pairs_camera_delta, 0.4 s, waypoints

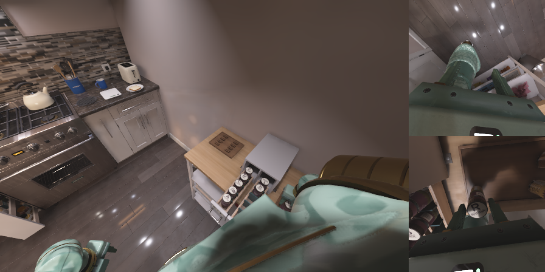R 399 330 646, 0 72 69, 81 41 -42, 51. L -336 445 465, 0 70 71, 6 -71 70, 71. Base. Head -31 45. Camera 1661, 0 -71 -70

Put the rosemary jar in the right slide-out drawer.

R: position x=+0 y=+1 z=+1 rotation rx=-0.4 ry=+0.4 rz=-0.4 grip=-20 | L: position x=+0 y=+1 z=+1 rotation rx=+0.0 ry=-0.5 rz=-0.2 | base forward=+0 left=+0 turn_left=+0.0 | head pan=+0.1 tilt=+0.0
